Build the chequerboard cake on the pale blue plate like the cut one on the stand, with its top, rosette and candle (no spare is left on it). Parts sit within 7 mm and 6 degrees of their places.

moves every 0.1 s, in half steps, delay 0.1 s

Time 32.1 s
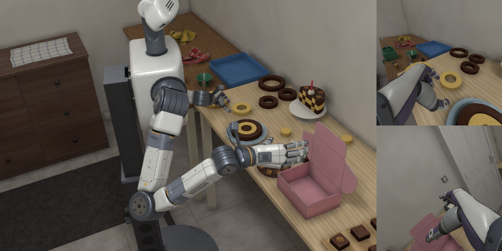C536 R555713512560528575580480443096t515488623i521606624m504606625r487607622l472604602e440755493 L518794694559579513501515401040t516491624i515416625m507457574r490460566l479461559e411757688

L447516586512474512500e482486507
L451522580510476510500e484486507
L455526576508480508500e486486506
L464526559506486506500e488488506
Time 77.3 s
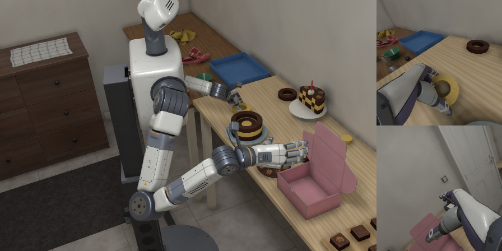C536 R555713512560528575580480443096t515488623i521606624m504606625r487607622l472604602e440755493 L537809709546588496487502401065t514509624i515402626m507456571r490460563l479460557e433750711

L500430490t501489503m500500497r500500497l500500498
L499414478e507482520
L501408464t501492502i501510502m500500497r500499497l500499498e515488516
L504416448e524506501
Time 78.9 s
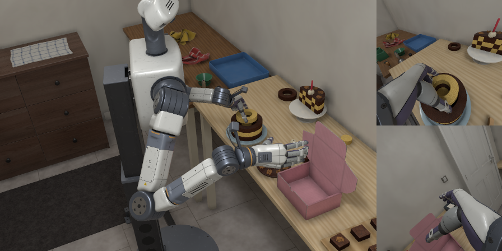C536 R555713512560528575580480443096t515488623i521606624m504606625r487607622l472604602e440755493 L538787661547588496487502401060t515505625i515404626m507455562r490457556l478458551e451766690

hold
L498506504
L496512504
L498518504
L500518502
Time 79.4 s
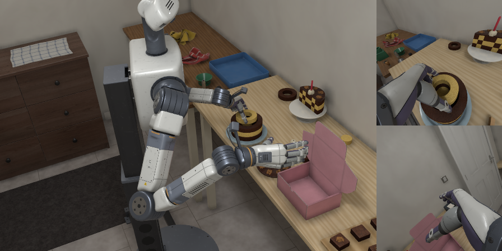C536 R555713512560528575580480443096t515488623i521606624m504606625r487607622l472604602e440755493 L537789662547588496487502401059t515504625i515404626m507455562r490457556l478458551e449765691

L500518502
L500516500
L500510500
hold
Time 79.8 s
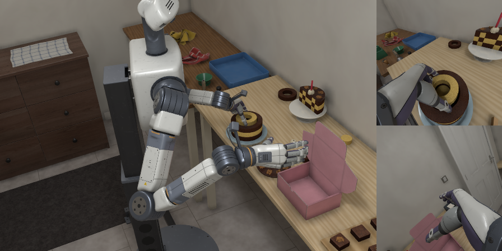C536 R555713512560528575580480443096t515488623i521606624m504606625r487607622l472604602e440755493 L538792662547588495487502401059t515504625i515405626m507455562r490457556l478458551e448765690

hold
L500500500t500495501i500505501
L500498500t500498500i500502500
L500496500t500501500i500499500
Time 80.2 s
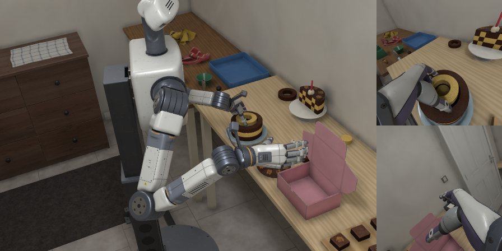C536 R555713512560528575580480443096t515488623i521606624m504606625r487607622l472604602e440755493 L537793662547588495487502401059t515504625i515405626m507455562r490457556l478458551e448765690

L500494500t500503499i500497499
L500488500t500503499i500495499
L500482500t500503499i500493499m500501503r500501502l500501501
L500478500t500504499i500494499m500502507r500504504l500502504
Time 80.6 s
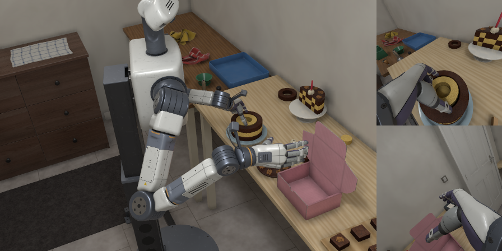C536 R555713512560528575580480443096t515488623i521606624m504606625r487607622l472604602e440755493 L537791662547588496487502401064t515507624i515400625m507455562r490457556l478458551e449766690

L500476500t500504499i500496499m500502507r500501505l500501503e512498506
L500484500t500503499m500500506r500501503l501501505
Lm500499505r500499504
L500498500l501501504
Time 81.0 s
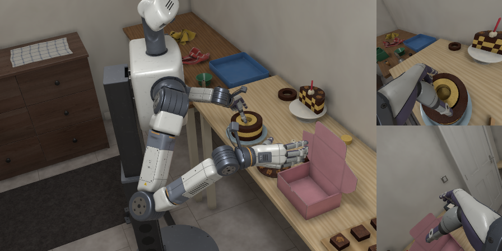C536 R555713512560528575580480443096t515488623i521606624m504606625r487607622l472604602e440755493 L537787662547588496487502401070t515511623i515395624m507457571r490459561l478460556e450765691

Lt500501500m499500503r500500503l500500502
Lr500500502l500500502
Lm500500501
Lr500501501
L508502494t500488501i500511501r500501501
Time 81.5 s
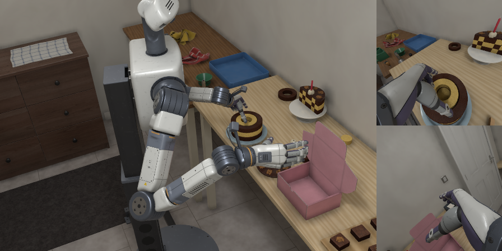C536 R555713512560528575580480443096t515488623i521606624m504606625r487607622l472604602e440755493 L537787662547588496487502401072t515512623i515395624m506457574r490459565l478461559e450765691

L521504481498504498500
L541506463498512496500t500486501i500514501
L560510446496520492500t500495500i500501500
L574510433496524490500t500494501i500507501m500500499r500500499l500500499e547506476
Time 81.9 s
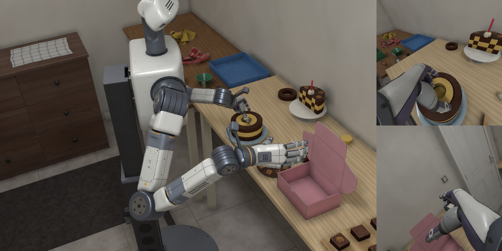C536 R555713512560528575580480443096t515488623i521606624m504606625r487607622l472604602e440755493 L543788657548587492482501402051t515498624i515409626m506457574r490460566l479461560e456767687

L578512429494528488500t500495500i500504500m499500500r500500501l501500500e549502482
L578512431494532488500i500504500r500500501
L578514431492534486500i500502499
L578516431492536486500t500498500i500503500m501500499r500500499
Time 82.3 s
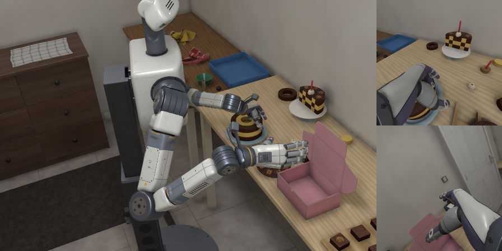C536 R555713512560528575580480443096t515488623i521606624m504606625r487607622l472604602e440755493 L560790642552583478462499408043t515493625i515413626m506457574r490460566l479461560e466767683

L576518431494536486500t500501500i499500500m501500500r499500500e544492490
L578520431494534486500t500501500i500499500e548490488
L580524431492532486500t500501500i500499500e549492482
L576530433492530488500e551492474
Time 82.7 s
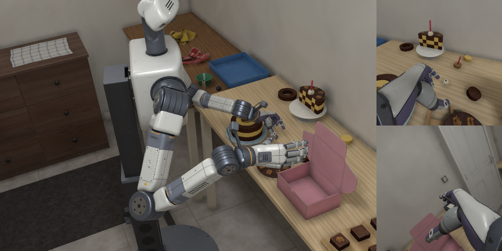C536 R555713512561528575580480443096t515488623i521606624m504606625r487607622l472604602e440755493 L574793628552577463443500418043t515493625i515414626m506457574r490460566l479461560e473766681

L574534435494526490500r501500500e551492468
L564534444496520492500e547492464
L547530458498512494500
L527520475498506498500
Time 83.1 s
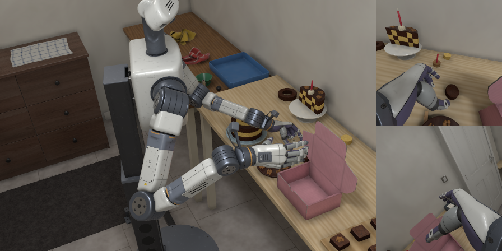C536 R555713512560528575580480443096t515488623i521606624m504606625r487607622l472604602e440755493 L590800613549571450428501431043t515493625i515414626m506457574r490460566l479461560e485764672

L510508490
L502502498
hold
hold
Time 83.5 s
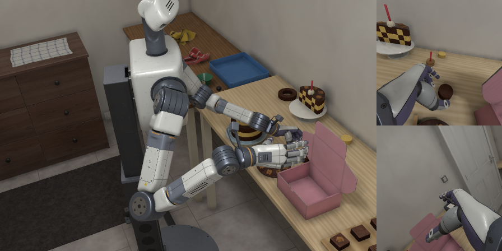C536 R555713512560528575580480443096t515488623i521606624m504606625r487607622l472604602e440755493 L592802611548571449427501432043t515493625i515414626m506457574r491460566l479461560e486764671

L506506494
L512514488
L517524481
L519530479
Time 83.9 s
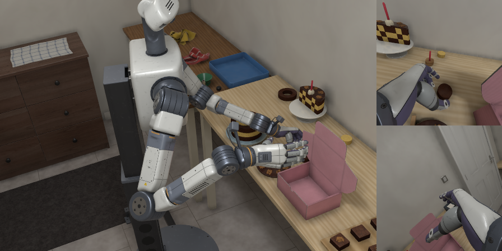C536 R555713512560528575580480443096t515488623i521606624m504606625r487607622l472604602e440755493 L594803610548571449427501432043t515493625i515414626m506457574r491460566l479461560e487764669

L514532486
L508526494
L502516498
L500504500
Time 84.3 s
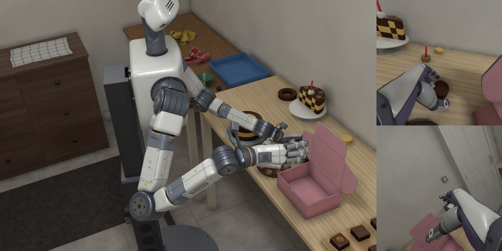C536 R555713512560528575580480443096t515488623i521606624m504606625r487607622l472604602e440755493 L597810607548571449427501432043t515493625i515414626m506457574r491460566l479461560e489764663

hold
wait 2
Lt500497500i500504500
hold
Lt500497500i500504500
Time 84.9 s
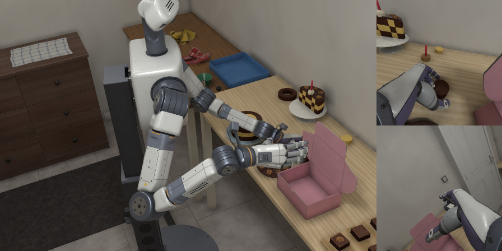C536 R555713512560528575580480443096t515488623i521606624m504606625r487607622l472604602e440755493 L596810607548571449427501432041t515492625i515416626m506457574r491460566l479461560e489764663

Lt500497500i500505500
Lt500497500
Lt500497500i500505500
Lt500497500i500505500
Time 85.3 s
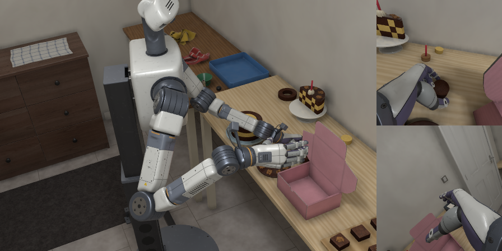C536 R555713512560528575580480443096t515488623i521606624m504606625r487607622l472604602e440755493 L596810607548571449427501432035t515488625i515421626m506457574r491460566l479461560e489764663

Lt500496500i500505500
Lt500496500i500506500
Lt500496500i500506500
Li500504499
Lt500495499i500505499m500500497r500500497l500500498
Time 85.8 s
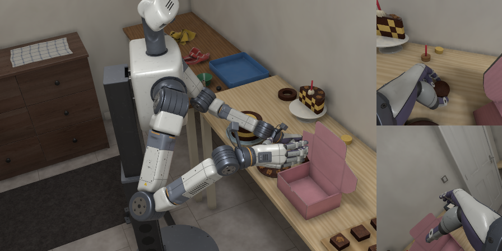C536 R555713512560528575580480443096t515488623i521606624m504606625r487607622l472604602e440755493 L596810607549571449427501432029t515486625i515427626m507457574r491460566l479461560e489764663

L500492500t500493499i500506499
L500476500m500500497r500500497l500500497
L494454506i501506499m500500497r500500497e501494524
L485434517m500500497l500500498e495494540
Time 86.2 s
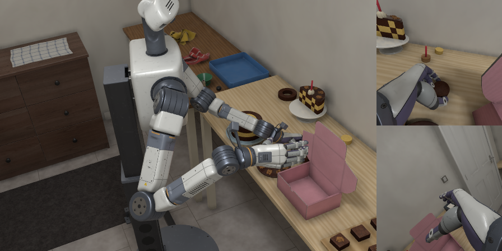C536 R555713512560528575580480443096t515488623i521606624m504606625r487607622l472604602e440755493 L596807607549571449427501432027t515484624i515428626m507456571r491460563l479461557e489764665

L469426531e482496555
L450434546m500500498r499499498l500499498e464500567
L436448558e453500576
L428462567e443498580
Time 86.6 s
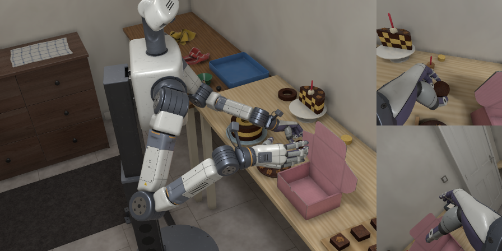C536 R555713512560528575580480443096t515488623i521606624m504606625r487607622l472604602e440755493 L589793614549571449427501432027t515484624i515428625m507456568r490459560l479460555e483763678

L426472569e437492578
L426480569e433486576
L424484571e429480577
L424488573e427472577
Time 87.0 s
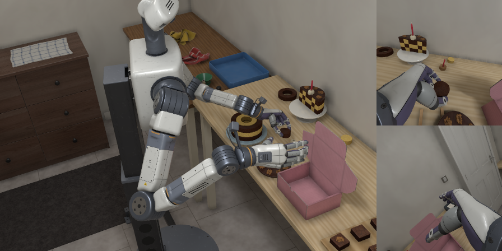C536 R555713512560528575580480443096t515488623i521606624m504606625r487607622l472604602e440755493 L575787627549571449427501432026t515484624i515429625m507456567r490459560l478460554e473762691

L424492571e425466575
L424496571e422458573
L424498571e422450571
L424500571e424438569
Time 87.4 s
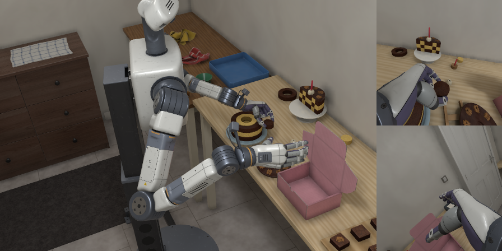C536 R555713512560528575580480443096t515488623i521606624m504606625r487607622l472604602e440755493 L559786642549571449427501432026t515483624i515429625m507456567r490459560l478460554e457755707

L426502569e426432563
L430504564e434430554
L442508554e445438544
L459510539e463454527
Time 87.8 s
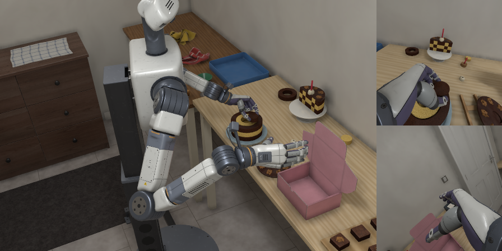C536 R555713512560528575580480443096t515488623i521606624m504606625r487607622l472604602e440755493 L542786658548571449427501432026t515483624i515429625m507456567r490459560l478460554e439738722

L477510523e478472515
L490506508
hold
hold
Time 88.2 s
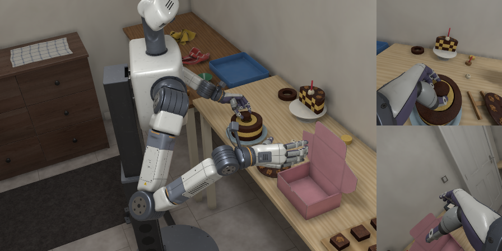C536 R555713512560528575580480443096t515488623i521606624m504606625r487607622l472604602e440754493 L538787662548571449427501432025t515483624i515429625m507456567r490459560l478460554e436734724

hold
L504506504502500502500
L506512506502500506500
L506516504
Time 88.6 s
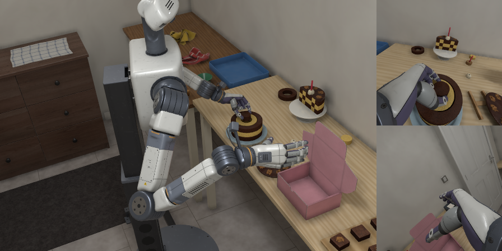C536 R555713512560528575580480443096t515488623i521606624m504606625r487607622l472604602e440754493 L538788662548572449427501432025t515483624i515429625m507456567r490459560l478460554e436735723

L502518502500500504500
L500518500
L500516500
hold
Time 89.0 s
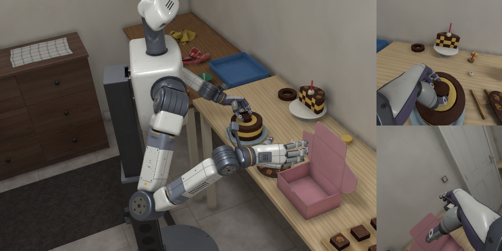C536 R555713512560528575580480443096t515488623i521606624m504606625r487607622l472604602e440754493 L538792663546573449427499432025t515483624i515429625m507456567r490459560l478460554e437737722

hold
L500502500
hold
Lr500499501
L500500500t500498500i500502500
L500498500t499500500i500501500r500500499
L500496500t500502500i500498500r500501499
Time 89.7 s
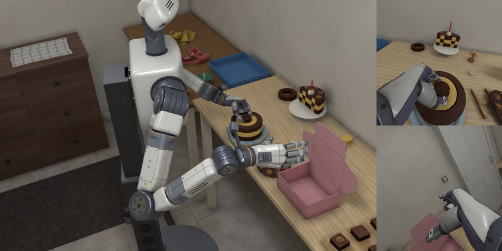C536 R555713512560528575580480443096t515488623i521606624m504606625r487607622l472604602e440754493 L538793663546573449427499432026t516483624i515429625m507456567r490459560l478460554e437737722

L500494500t500504500i500496500
L502490500t500510500i500487500m500500502r500500502l500500501
L502484502500502498500t500507500m500500504r500500502l500500502
L510470508498506498500t500503500m500500505
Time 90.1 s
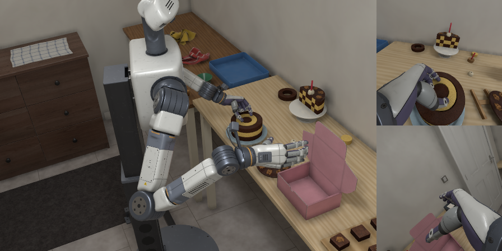C536 R555713512560528575580480443096t515488623i521606624m504606625r487607622l472604602e440754493 L538791663546573449427499432037t515490624i515420625m507457568r490459561l478460555e437736723

L523454515496514496500i500498500m500500504r500500502l500500502
L537444523494518494500m500500503r500500502
L545448528494520492500r500500502l500500502
L545462530494518494500r500500502
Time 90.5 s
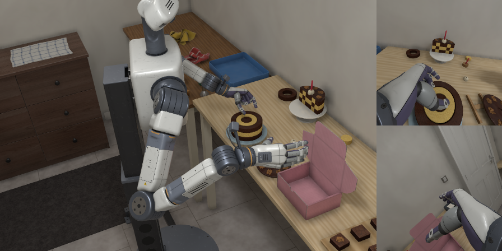C536 R555713512560528575580480443096t515488623i521606624m504606625r487607622l472604602e440754493 L544782666543570443420499440040t516491624i515416625m507457573r490459563l478460557e440728728

L537482525496512496500r500500502
L523496515r500500502l501500501
L508502506
Lt499500500l501501501
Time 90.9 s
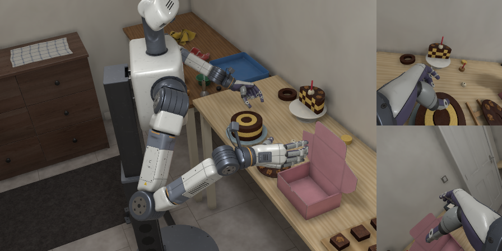C536 R555713512560528575580480443096t515488623i521606624m504606625r487607622l472604602e440754493 L550778670540567438416500446040t516491624i515416625m507457574r490459566l479460559e444723731

hold
hold
B500501499
B498507492
B495517479
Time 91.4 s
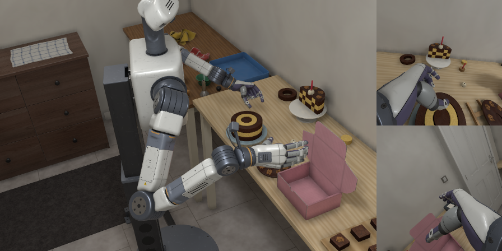C536 R555713511561528574579480443096t515488623i521606624m504606625r487607622l472604602e439754493 L550778670540567438416500446040t515491624i515416625m507457574r490459566l479461559e444723731

B492530464
B488541451
B484549441
B480555433
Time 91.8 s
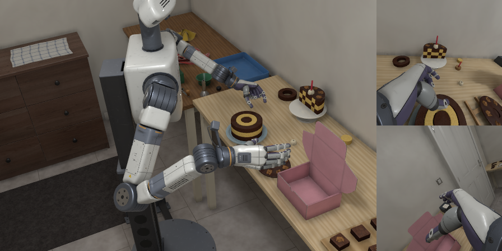C536 R535713512571528565571480432096t515488623i521606624m504606625r487607622l472604602e418754510 L553778670531567433409500458040t515491624i515416625m507457574r490459566l479461559e457723745

B476557428
B472556427
B471551431
B471546437
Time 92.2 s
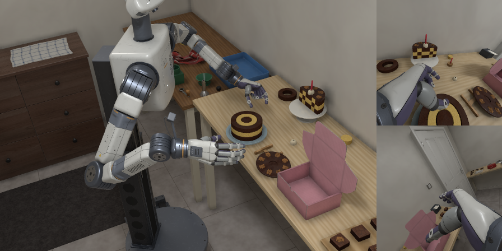C536 R501712518583528548554480419096t515488623i521606624m504606625r487607622l472604602e387754540 L552778668516567428402500478040t515491624i515416625m507457574r490459566l479461559e475723762

B474537446
B478528458
B485517472
B493508487
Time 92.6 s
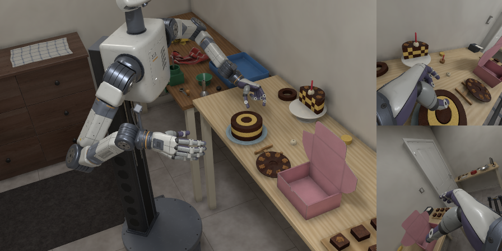C536 R478712524589528537543480412096t515488623i521606624m504606625r487607622l472604602e368755561 L549778666506567426400500492040t515491624i515416625m507457574r490459566l479461559e485723768

hold
hold
hold
hold
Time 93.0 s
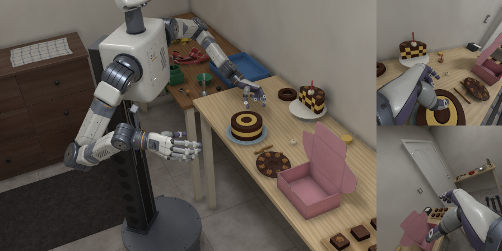C536 R479713522589528537543480412096t515488623i521606624m504606625r487607622l472604602e368754561 L550778664506567426400500492040t515491624i515416625m507457574r490459566l479461559e485723768

L498498502
hold
hold
hold
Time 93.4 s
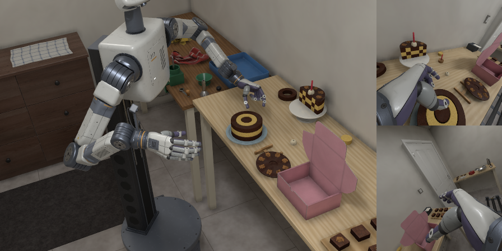C536 R478712523589528537543480412096t515488623i521606624m504606625r487607622l472604602e368754561 L549778665506567426400500492040t515491624i515416625m507457574r490459566l479461559e485723769

hold
Ri498500500m500487500r500495501
Ri496500500m500461491r500472499l501485506
Ri495500500m501444468r501440477l505454502
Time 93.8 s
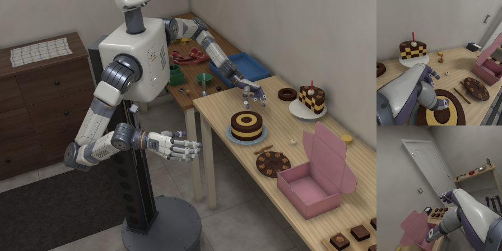C536 R478713523589528537543480412096t515488623i520606624m504598625r487603622l472604603e368754562 L549778665506567426400500492040t515491624i515416625m507457574r490459566l479461559e485723769

Rm502454454r502442452l507437477
Ri498500500m502478461r505468448l506454454
Rr502493469l504483458
Rm500499493l501499481
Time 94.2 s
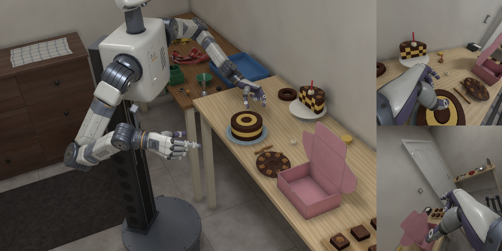C536 R478713523589528537543480412072t515488623i516605624m506544576r490540569l478538566e368754562 L550778665506567426400500492040t515491624i515416625m507457574r490459566l479461559e485723769

Rm500500498r500500498l500501494
Rr500500498l501500497
R502498502502500498500l501500498
R504496504508498496500l500500499
R508494506514496494500
